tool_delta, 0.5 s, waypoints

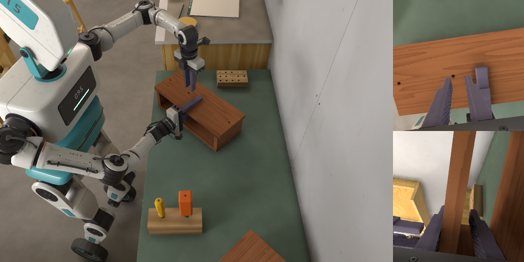R 0 1075 1012, 72 0 70, 0 100 0, 40. L -37 1004 1046, 0 100 0, 71 0 -71, 24. Base. Camera 1180, -1 78 62, 100 1 0

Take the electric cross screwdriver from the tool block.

R500487485501500500500 L501500499 B500500500
